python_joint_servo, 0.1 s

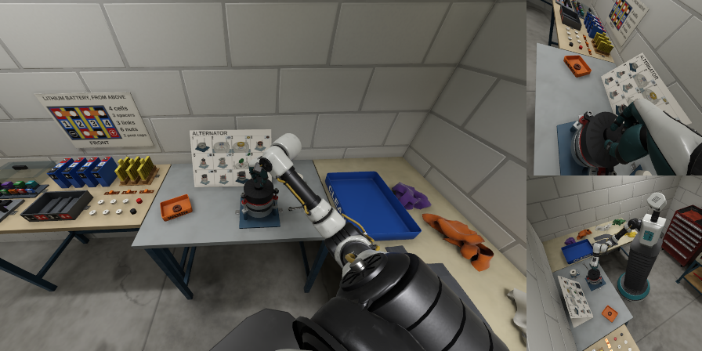R joints 18 36 112 39 -88 4, 493 -361 229, 0 -1 -100, 99 17 0, 9, tips 15 30 124, 15 63 126, 6 44 74, -10 40 66, -21 39 60. Torso joints 443. Base. Head -37 41. Camera 59 -56 733, 60 -45 -66, -60 -80 0
arm.servo_j([0.309, 0.635, 1.947, 0.688, -1.528, 0.075])
arm.gripper.move(0.009)
arm.move_thumb(0.015, 0.030, 0.124)
arm.move_index(0.015, 0.063, 0.126)
arm.move_middle(0.006, 0.044, 0.074)
arm.move_ring(-0.010, 0.040, 0.066)
arm.move_little(-0.021, 0.039, 0.060)
torso.move(0.443)
base.move(0.000, 0.000, 0.000)
head.move(-0.647, 0.722)

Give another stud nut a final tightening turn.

arm.servo_j([0.246, 0.824, 1.918, 0.955, -1.391, -0.049])
arm.move_thumb(0.014, 0.030, 0.124)
arm.move_index(0.015, 0.064, 0.125)
arm.move_little(-0.022, 0.039, 0.059)
